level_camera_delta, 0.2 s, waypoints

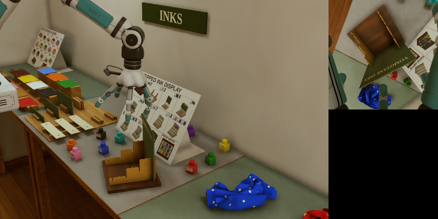R -118 498 1213, -6 100 0, 96 6 28, 158, tips 0 -119 127, 104 -34 134, 53 72 147, -34 47 147, -83 -27 147. Base. Camera 1617, 0 38 92, 100 0 0

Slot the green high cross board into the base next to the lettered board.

R460500536501492500500t500501499i504498498m500500500r501500500l498499499 B500500500
